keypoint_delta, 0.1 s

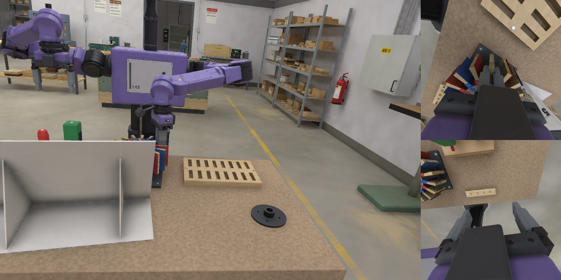R -522 226 952, 0 100 0, -98 0 -19, 94. L -145 395 939, 0 100 0, 50 0 -86, 11. Base. Camera 515, 4 36 93, 99 -10 0

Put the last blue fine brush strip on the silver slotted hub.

R500500500 L500500500505500491495500508 B500500500
